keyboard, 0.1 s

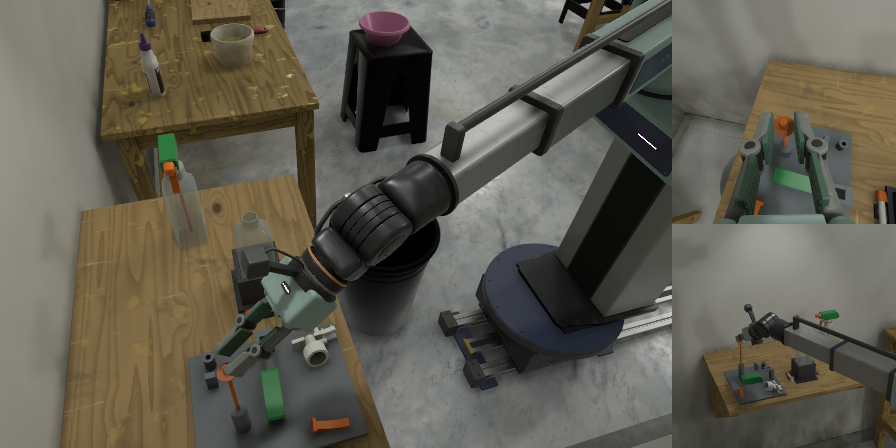R -116 540 301, -71 58 -41, -50 0 87, 20. Camera 1543, 1 72 69, 100 -1 0

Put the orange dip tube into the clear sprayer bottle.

> a1 f1 s1
